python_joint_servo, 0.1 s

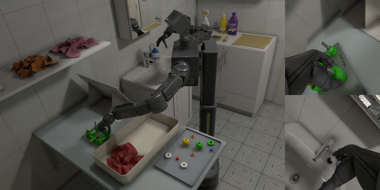R joints 92 130 -82 127 -100 64 -155, 273 -536 206, 0 0 -100, 90 -43 0, 81, tips 13 -10 103, 18 89 104, 3 90 105, -11 90 102, -24 88 86. L joints 98 75 -120 89 99 -32 -11, 530 426 53, -2 1 -100, -94 33 2, 30, tips 13 -18 104, 20 -60 105, 5 -61 105, -8 -34 48, -18 -35 43. Torso joints 742. Base. Camera -5 1449 1038, 21 -81 -55, -98 -18 -11
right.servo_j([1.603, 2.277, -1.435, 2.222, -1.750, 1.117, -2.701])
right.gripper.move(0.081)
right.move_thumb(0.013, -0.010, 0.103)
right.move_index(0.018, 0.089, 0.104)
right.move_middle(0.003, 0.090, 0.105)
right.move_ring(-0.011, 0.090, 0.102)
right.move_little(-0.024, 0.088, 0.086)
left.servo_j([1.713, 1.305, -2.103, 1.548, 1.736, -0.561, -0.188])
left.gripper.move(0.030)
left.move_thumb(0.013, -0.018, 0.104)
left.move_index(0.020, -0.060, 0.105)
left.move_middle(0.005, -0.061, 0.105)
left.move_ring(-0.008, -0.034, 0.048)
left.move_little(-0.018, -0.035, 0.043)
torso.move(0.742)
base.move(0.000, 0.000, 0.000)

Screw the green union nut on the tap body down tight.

right.servo_j([1.603, 2.277, -1.434, 2.224, -1.751, 1.118, -2.699])
left.servo_j([1.532, 1.222, -1.895, 1.279, 2.272, -0.844, -1.114])
left.gripper.move(0.015)
left.move_thumb(0.013, -0.036, 0.100)
left.move_index(0.019, -0.051, 0.103)
left.move_middle(0.005, -0.051, 0.102)
